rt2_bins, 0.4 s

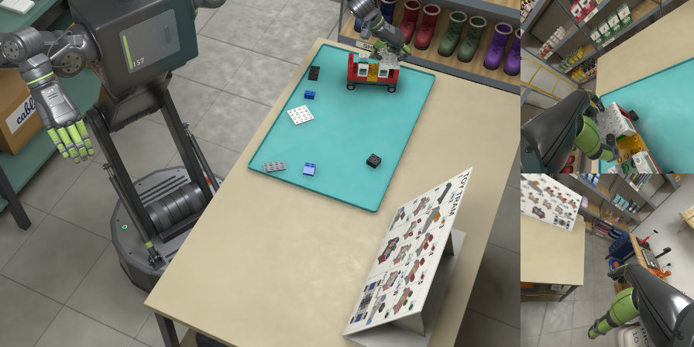R 365 -329 1262, 0 0 -100, 100 0 0, 96, tips 15 -12 123, 21 106 124, 4 106 125, -13 107 122, -28 104 102. L 334 675 916, 1 0 -100, -69 -73 -1, 30, tips 16 -16 107, 16 -78 108, 6 -45 62, -10 -43 56, -22 -42 51. Base. Camera 1391 -532 2323, -52 34 -78, 58 81 -3

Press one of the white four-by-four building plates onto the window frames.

0 128 128 128 128 128 128 0 128 128 128 128 128 128 128 128 128 128 128 128 128 128 128 128 128 127 128 130 127 182 128 128 128 127 129 128 128 128 128 128 128 128 128 128 128 128 128 128
